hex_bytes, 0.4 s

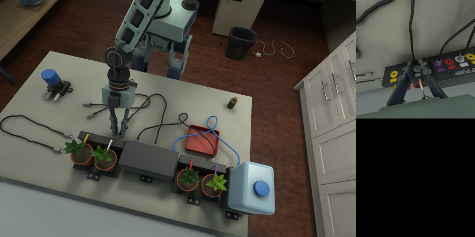R -174 646 266, -10 85 -52, 98 0 -19, 20. Base. Camera 703, 7 89 45, 100 -8 0

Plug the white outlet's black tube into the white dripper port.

8718047EE800800800DBC800800800
